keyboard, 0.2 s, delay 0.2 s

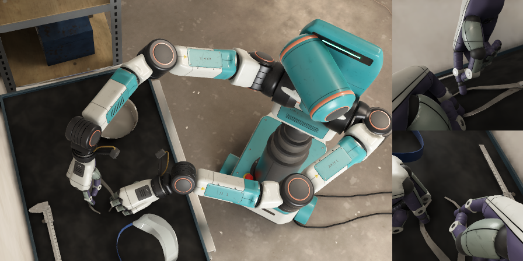R -126 1776 671, 32 93 20, -43 33 -84, 0, tips 33 78 94, 32 104 118, 5 29 74, -8 26 69, -19 28 64. L -70 1794 633, -52 85 10, 75 41 52, 0, tips 21 -45 80, 16 -59 122, 6 -37 86, -9 -31 78, -19 -32 70. Camera 1799, 8 90 43, 100 -9 0

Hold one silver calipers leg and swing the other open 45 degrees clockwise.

R> a10 f1 w1 e4 L> index 0 2 -1
